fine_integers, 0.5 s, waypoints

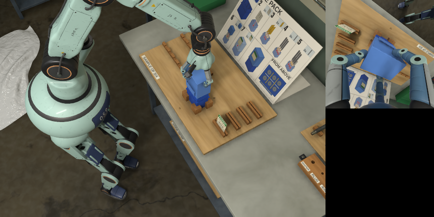R 423 162 993, -1 -1 -100, -75 67 0, 64, tips 0 -40 146, 35 20 146, -35 20 146. Base. Camera 619 -594 2067, -22 47 -86, 94 34 -6
42331,16225,99347,12788,-28575,139,6394,0,-3962,14628,3524,1997,14644,-3459,1966,14629,0,0,0

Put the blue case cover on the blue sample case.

42243,15524,98811,12910,-28851,-576,4897,0,-2680,14323,1850,1087,14170,-1800,1057,14197,-1,-3,0
